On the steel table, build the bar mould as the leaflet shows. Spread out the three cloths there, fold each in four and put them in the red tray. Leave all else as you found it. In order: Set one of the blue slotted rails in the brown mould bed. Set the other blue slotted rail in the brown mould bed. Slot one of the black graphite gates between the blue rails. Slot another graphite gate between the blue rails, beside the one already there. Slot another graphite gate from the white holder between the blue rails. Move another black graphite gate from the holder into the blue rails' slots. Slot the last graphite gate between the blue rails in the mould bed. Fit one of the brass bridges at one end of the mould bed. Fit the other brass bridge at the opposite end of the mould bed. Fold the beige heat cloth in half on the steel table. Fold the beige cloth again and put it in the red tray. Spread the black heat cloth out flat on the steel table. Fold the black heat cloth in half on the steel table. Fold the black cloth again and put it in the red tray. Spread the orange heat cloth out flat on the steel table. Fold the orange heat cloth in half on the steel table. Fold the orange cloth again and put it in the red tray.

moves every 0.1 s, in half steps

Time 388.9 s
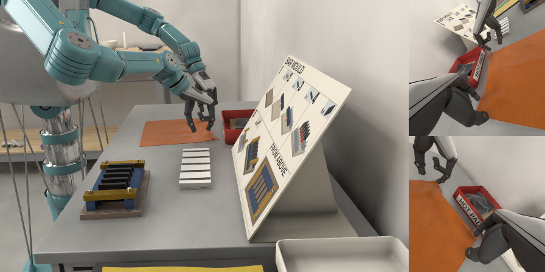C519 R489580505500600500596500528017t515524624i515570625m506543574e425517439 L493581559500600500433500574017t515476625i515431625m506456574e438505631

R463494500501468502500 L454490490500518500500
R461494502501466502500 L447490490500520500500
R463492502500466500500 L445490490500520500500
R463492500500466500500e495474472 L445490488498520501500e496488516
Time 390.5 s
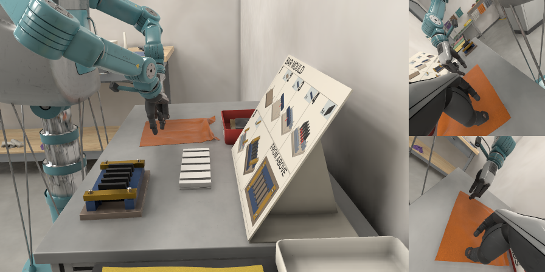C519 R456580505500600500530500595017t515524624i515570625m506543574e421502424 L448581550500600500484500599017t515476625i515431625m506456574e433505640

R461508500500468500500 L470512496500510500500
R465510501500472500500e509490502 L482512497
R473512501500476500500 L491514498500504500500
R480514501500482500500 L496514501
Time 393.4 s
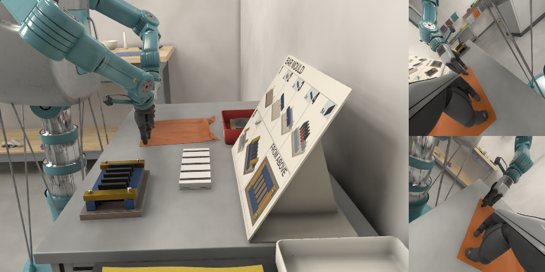C519 R447587506500600500506500600017t514524624i515569625m506543574e423502426 L443587549500600500489500599014t515474624i515433625m507456574e431509638

R481504499 L486504502t500496499m500500497
R479504498 L484502500500502500500t499500500i500501500m500500497
R477504498500502500500t502498500 L482502501t500502501i500499501m500500497
R476504496i501500500 L484502502500502500500t500503501
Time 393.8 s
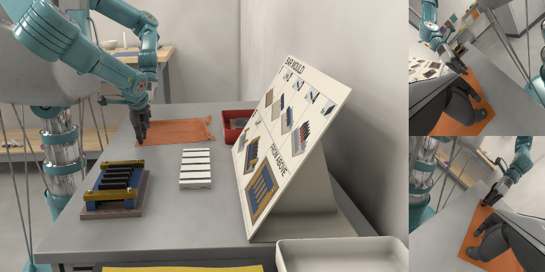C519 R443587506500600500507500600014t514527625i515569625m506543574e421503424 L440587549500600500490500600009t515470623i516436624m507456569e430510639

R475504499500502500500t502497500 L484504502m499500500
R477504498500502500500 L482504503502504501500i499500500m500500502
R477504498501502502500t501497501 L482504503502504501500
R476504496501502502500t501497501 L482504503m500500502
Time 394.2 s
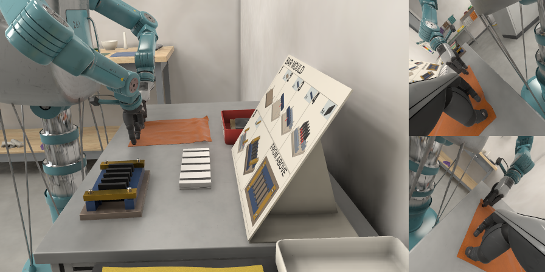C519 R439587505500600500508500600016t515526624i516569625m506543574e418503423 L437587550500600500493500600011t515471624i515435625m506456570e429510639

R476504496500502500500 L482504503500502500500m500500502
R479504498500502500500 L484504502
R483504498t501496500 L488502501m500500502
R487504497500502500500 L492504502502502501500i500501500
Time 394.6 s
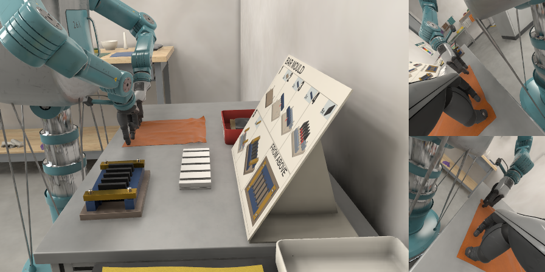C519 R435587505500600500509500600016t515525625i516569625m506543574e416504421 L433587550500600500494500600011t515471624i515434625m507457572e428511640

L496504501
hold
Ri499500500 Li500501500
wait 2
R498502499t501493501i500502500 L498500501t500501500i501500500m500500501
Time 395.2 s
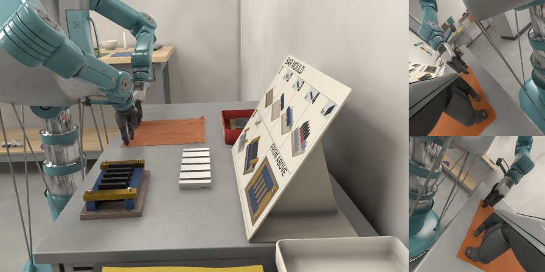C519 R434587505500600500510500599017t516525624i515570625m506543574e415504421 L433587550499600500494500600012t515472624i515433625m507457572e428511640

R498498499t500493501 L498496501500498500500t500503500i500498500
R499490498499502502500t500493501 L500490500t500506500i500496500m500500502
R499482498t500495500 L502482499500496500500i500495500
R502478499500504500500t500501500 L502478501500494500500
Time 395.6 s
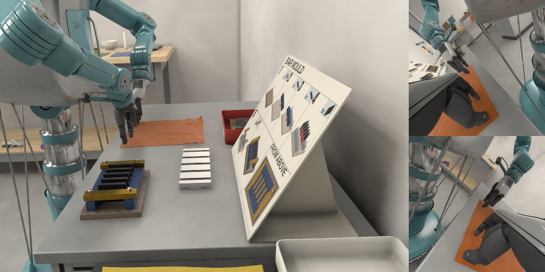C519 R433585505499600499511501599025t516517625i515571625m506543574e414504420 L433584550499600500492500600019t515477624i515429625m507457574e428511641

R504478499500508500500t500504499 L505476503499490498500
R508480498500514500500 L509480504499482498500
R514484498500520500500t499503500 L513486503500476500500
R518490497500526500500 L516490506500472500500
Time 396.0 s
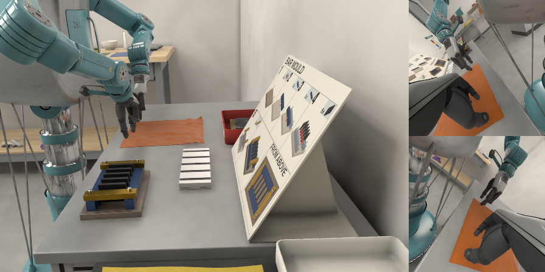C519 R436581504499600499523501597021t515521624i515571625m506543574e412503419 L435581551500600500478500598020t515477624i515428625m507457574e425512643

R520492497500530500500 L521492507500468500500
R522492496500532500500 L523492508500466500500
R522492496500532500500 L521492507500466500500
R522494496500532500500 L521494507500466500500
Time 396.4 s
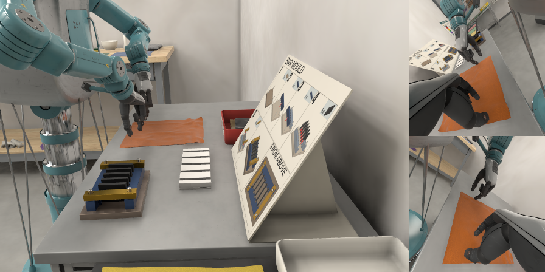C519 R440579504499600500542501591020t515522625i515571625m506543574e409505418 L439579552500600500458500591020t515477624i515428625m507457574e420516645

R522494496499534498500 L522494506502466499500
R522492496499534498500 L523492508502466499500
R522492496500532500500 L521492507499466498500
R522494498500532500500 L521496507499466498500
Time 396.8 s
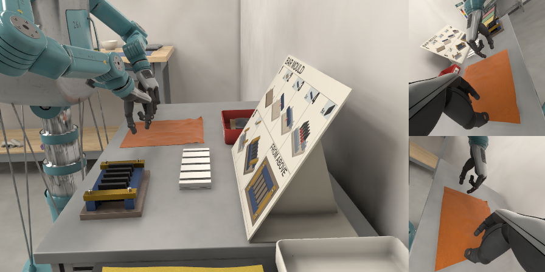C519 R445578503499600500565501576020t515522625i515571625m506543574e406508418 L444577554500600500434500575020t515477624i515428625m507457574e417519644

R522498498500532500500 L521498507500466500500e495514491
R522500498500532500500 L522500504500468500500
R522502498499532498500 L522500504500468500500
R520504499499534498500 L520504505500466500500
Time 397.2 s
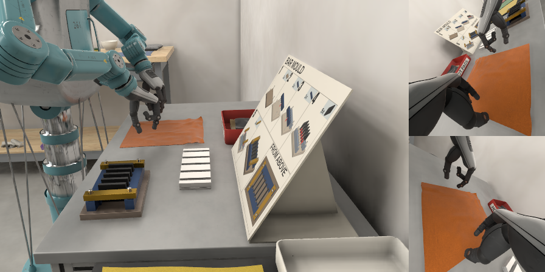C519 R450578502499600500581501559020t515522625i515571625m506543574e405512421 L449577555499600500418500557020t515477624i515428625m507457574e416523642

R520506499500534500500 L520506505502466499500
R520506497500532500500 L521506502501466498500
R520506499500532500500e505520519 L521506502499466498500
R520504499498532499500 L519506503500466500500
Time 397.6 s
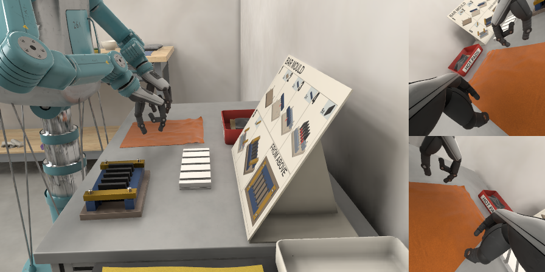C519 R454579502499600500593501537020t515522625i515571625m506543574e405517424 L453579556500600500406500535020t515477624i515428625m507457574e414527637

R520504499498532499500 L522504504500466500500
R520506499500532500500 L522506504500466500500
R520506499500532500500 L519506503502468499500
R518506497500530500500 L518506503502470499500
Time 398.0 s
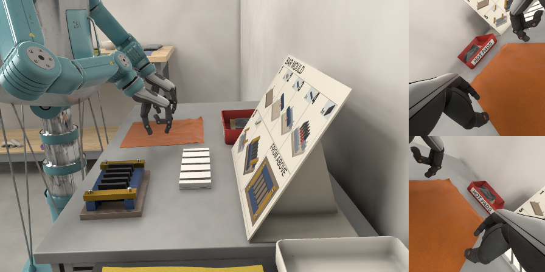C519 R458580502499600500599501515020t515522625i515571625m506543574e406522429 L457580557500600500401500511020t515477624i515428625m507457574e413531631

R516504498500526500500 L518504503500472500500e504510476
R514502498500518500500 L513502503500480500500e506504484
R508502500499512498500 L508500500499488498500
R504502501499506498500
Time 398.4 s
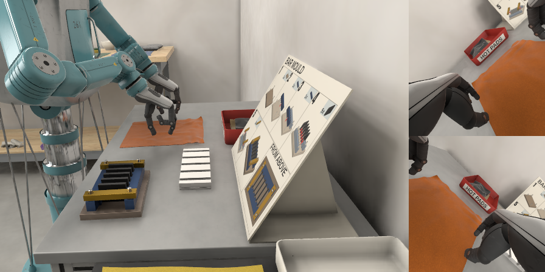C519 R461580501500600500600500502020t515522625i515571625m506543574e407525433 L460580557500600500400500498020t515477624i515428625m507457574e414533628

L500502500500498500500
R500500500
L500500500
hold
L500500500
R500502500 L500502500
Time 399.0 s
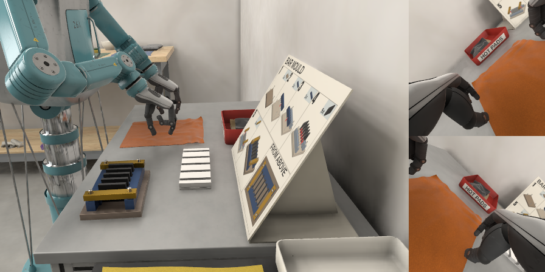C519 R461581501500600500600500502020t515522625i515571625m506543574e407526433 L460580557500600500400500498020t515477624i515428625m507457574e414533627

R500508500 L499508498
R499512498 L497512497
R499514498500498500500 L496514495
R499516498 L496518495502498499500
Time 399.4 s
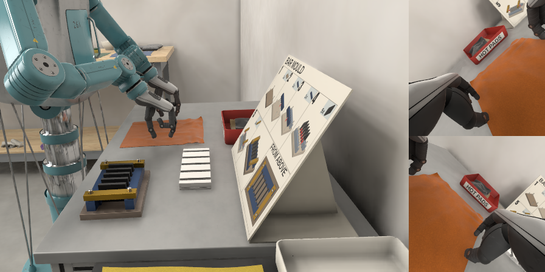C519 R461583501500600500600500503020t515522625i515571625m506543574e406526433 L459583556500600500400500498020t515477624i515428625m507457574e413534627

R499518498 L496518495
R499518498 L497516497
R499512498500498500500 L499514498
R500508500 L499510498
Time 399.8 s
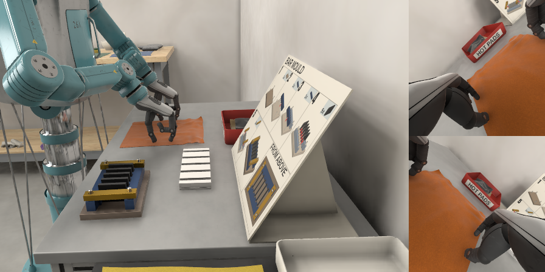C519 R460586501500600500600500504020t515522625i515571625m506543574e405527433 L459586556500600501400500497020t515477624i515428625m507457574e412535625

hold
R500502500
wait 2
R500502500 L500502500
R500504500 L500504500
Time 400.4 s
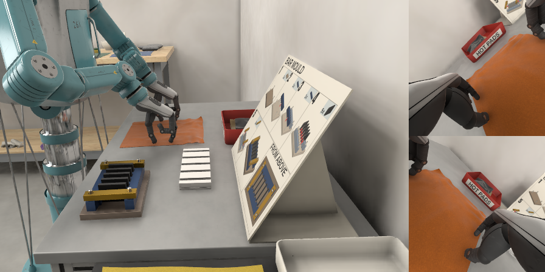C519 R461587500500600500600500504020t515522625i515571625m506543574e405527433 L459587555500600501400500497020t515477624i515428625m507457574e412535625

R500506500 L500506500
R500508500 L500506500
R500508500 L500506500
Ri500501500
Lt500501501
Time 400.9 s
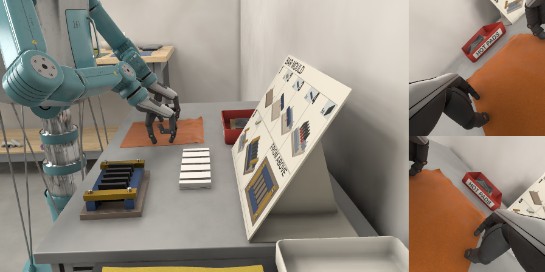C519 R461587501500600500600500504021t514521625i515571625m506543574e405527434 L459587555501600501400501497020t515478624i515428625m507457574e412535625

Rt501500499
hold
Rt501504500i500499501 Lt500498500i499502500
Ri500497500 Lt501495500i500504500
Ri500496500 Lt500495500
Rt500504500i500495500 Li500505500
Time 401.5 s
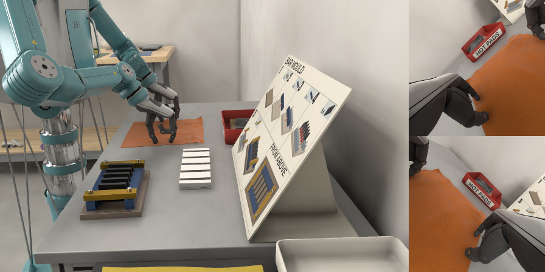C519 R461587501500600500600500504017t515524624i515569625m506543574e405527434 L459587555500600500400500497017t515475624i515431625m507457574e412535625

Rt500505500 Lt500495500i500504500
Ri500495500 Lt500495500i500504500
Rt500505500i500495500 Lt500495500i500505500
R498506499t500505500i500495500 L500504500t500495500i500505500
